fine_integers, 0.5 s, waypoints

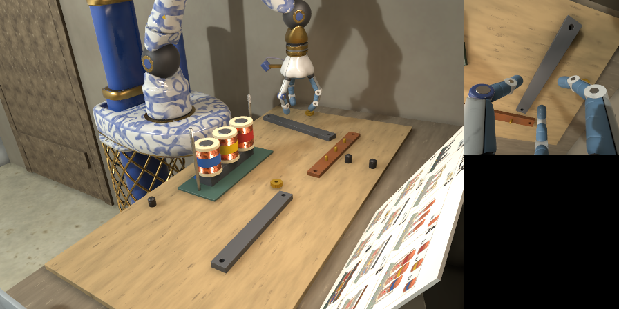R 391 216 84, 0 0 -100, 9 100 0, 64, tips 0 -43 147, 33 19 147, -34 20 147. Base. Camera 1045 -655 498, -66 60 -46, 70 71 -9
39121,21591,8445,-1372,-31339,-16,6404,0,-4270,14669,3308,1926,14686,-3371,1978,14711,0,0,0

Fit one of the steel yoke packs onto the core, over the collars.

39095,22072,6219,-836,-31352,-1,5568,0,-3675,14683,2884,1643,14618,-2934,1664,14625,-2,6,0
